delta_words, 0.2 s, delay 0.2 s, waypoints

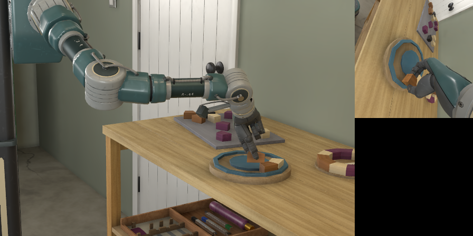R 213 489 1506, 41 90 -12, -4 15 99, 27, tips 15 25 124, 24 67 125, 7 67 125, -10 42 56, -22 42 51. Base. Camera 565, 0 25 97, 100 -2 0

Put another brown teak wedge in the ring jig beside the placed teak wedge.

R left 1 down 6 near 3 tipaway 0 close 15t502519495i499490497m499490497r500500500l501499501 B500500500
